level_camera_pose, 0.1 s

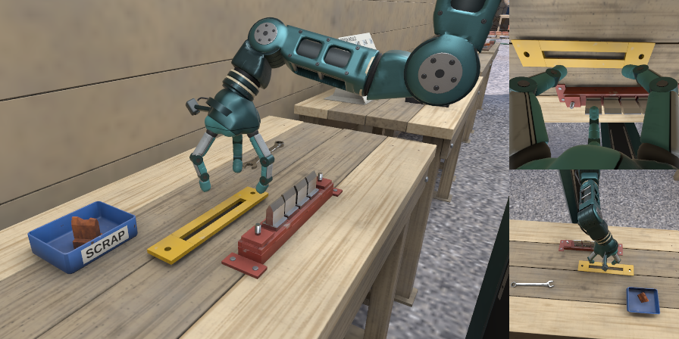R -34 291 633, 1 100 0, 89 -1 46, 94, tips 0 -55 152, 48 28 152, -48 28 152. Base. Camera 389, 0 40 92, 100 -1 0
R491573408501600500589499546094t500500500i500500500m500500500 B500500500

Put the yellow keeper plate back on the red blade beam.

R485576409500600500589500546097t500497500i501501500m499501500
